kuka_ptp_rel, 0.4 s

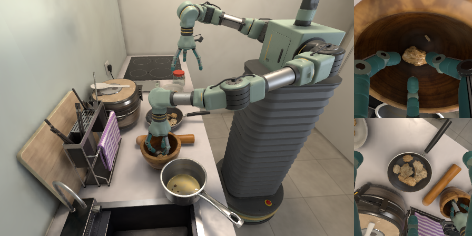R joints 104 24 -89 91 -117 118 118, 514 -92 327, 0 0 -100, 0 100 0, 142, tips 0 -82 147, 71 41 147, -71 41 147. L joints 80 20 -96 45 -130 95 -116, 661 267 86, 4 19 -98, -42 -89 -19, 42, tips 0 29 147, 25 -15 147, -25 -15 147. Torso joints 483. Camera 622 831 689, -5 -79 -61, -100 7 0

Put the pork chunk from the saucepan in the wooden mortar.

L: PTP_REL {A1 1.50, A2 12.71, A3 8.75, A4 12.82, A5 3.52, A6 4.42, A7 2.16}
L: GRIP(42.0)
